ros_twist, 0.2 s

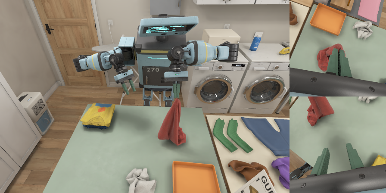R 400 -179 270, 41 41 -82, 71 -71 0, 39. L 542 79 355, 56 6 -82, 11 -99 0, 2. Base. Camera 1199 -29 869, -78 -6 -62, -7 100 -1

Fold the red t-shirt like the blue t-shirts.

right_twist: {linear: {x: 0.000, y: 0.000, z: 0.000}, angular: {x: 0.00, y: 0.00, z: 0.00}}
right_gripper: {position: 0.039}
left_twist: {linear: {x: 0.072, y: -0.034, z: -0.135}, angular: {x: 0.02, y: -0.07, z: -0.04}}
left_gripper: {position: 0.000}
cmd_vel: {linear: {x: 0.000, y: 0.000}, angular: {z: 0.00}}
